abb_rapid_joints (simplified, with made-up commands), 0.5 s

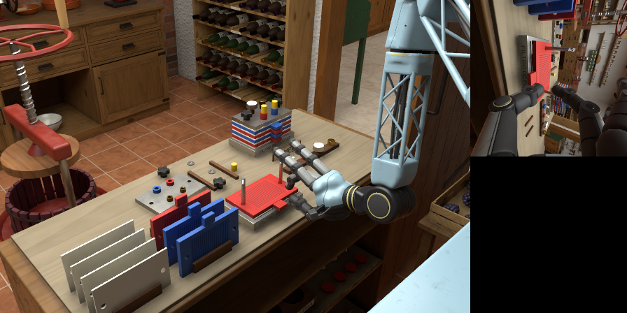R joints 38 63 5 133 -33 -78 -13, 641 -193 117, 93 4 -38, 38 1 93, 14, tips 0 -21 175, 30 123 158, 0 17 177, -30 124 158. Torso joints 688. Base. Camera -8 564 810, 65 -56 -51, -66 -75 -1
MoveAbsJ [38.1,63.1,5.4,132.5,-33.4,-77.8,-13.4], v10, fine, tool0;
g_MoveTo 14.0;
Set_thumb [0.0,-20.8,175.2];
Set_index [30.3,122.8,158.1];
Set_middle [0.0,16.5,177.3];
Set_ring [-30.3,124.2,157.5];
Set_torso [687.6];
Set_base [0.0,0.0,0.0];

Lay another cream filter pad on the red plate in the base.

MoveAbsJ [33.4,46.5,9.1,136.0,-30.1,-53.2,-8.5], v200, fine, tool0;
g_MoveTo 14.4;
Set_thumb [0.0,-20.3,176.1];
Set_index [30.3,124.8,157.5];
Set_middle [0.0,17.9,178.2];
Set_ring [-30.3,125.8,156.2];
Set_torso [685.5];
